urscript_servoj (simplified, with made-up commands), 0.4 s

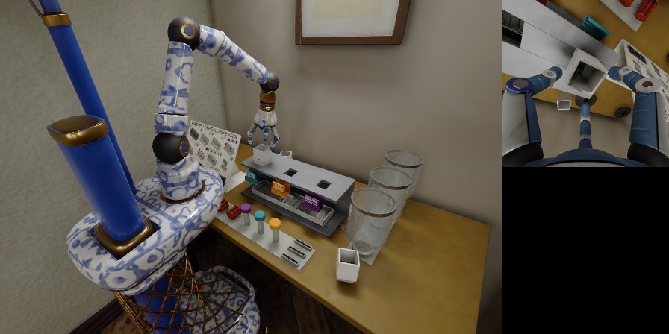R joints -14 22 -39 114 23 57 -122, 429 -92 254, -6 14 -99, 10 99 13, 78, tips 0 -47 147, 41 23 147, -41 24 146. Torso joints 580. Base. Camera -336 -655 716, 65 55 -52, 60 -79 -8
servoj([-0.2522, 0.3792, -0.6794, 1.9881, 0.4041, 1.0022, -2.1217])
rq_move(114)
set_thumb([0.000, -0.047, 0.147])
set_index([0.041, 0.023, 0.147])
set_middle([-0.041, 0.024, 0.146])
set_torso([0.580])
set_base([0.000, 0.000, 0.0000])

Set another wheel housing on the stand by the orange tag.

servoj([-0.2755, 0.4699, -0.7090, 1.8321, 0.4556, 1.0692, -1.8847])
rq_move(113)
set_thumb([0.000, -0.048, 0.147])
set_middle([-0.042, 0.024, 0.146])
